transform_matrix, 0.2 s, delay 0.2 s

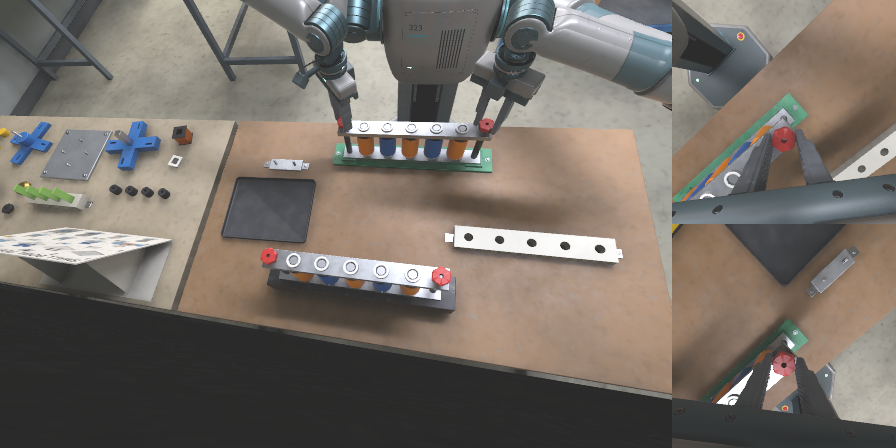R 397 -223 167, 1 0 -100, -77 -64 0, 36. L 393 141 166, 0 0 -100, 55 84 0, 36. Base. Camera 964 -33 844, -36 -21 -91, -17 97 -16
right matrix: 0.635 -0.772 0.005 0.397 -0.772 -0.635 0.001 -0.223 0.003 -0.005 -1.000 0.167; gripper: 0.036
left matrix: -0.838 0.545 0.001 0.393 0.545 0.838 0.000 0.141 -0.001 0.000 -1.000 0.166; gripper: 0.036
base: 0.000 0.000 0.000

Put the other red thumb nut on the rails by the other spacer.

right matrix: 0.722 -0.692 0.005 0.396 -0.692 -0.722 0.001 -0.225 0.003 -0.004 -1.000 0.164; gripper: 0.051
left matrix: -0.896 0.444 -0.002 0.392 0.444 0.896 -0.009 0.138 -0.002 -0.009 -1.000 0.163; gripper: 0.046
